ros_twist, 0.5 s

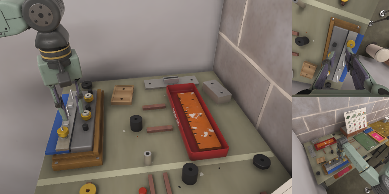R 714 -44 112, 0 0 -100, -78 62 0, 29. Base. Camera 391 -442 484, 71 39 -59, 47 -88 -3

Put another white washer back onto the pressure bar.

twist: {linear: {x: 0.061, y: -0.003, z: -0.010}, angular: {x: -0.01, y: 0.00, z: 1.97}}
gripper: {position: 0.029}
cmd_vel: {linear: {x: 0.000, y: 0.000}, angular: {z: 0.000}}
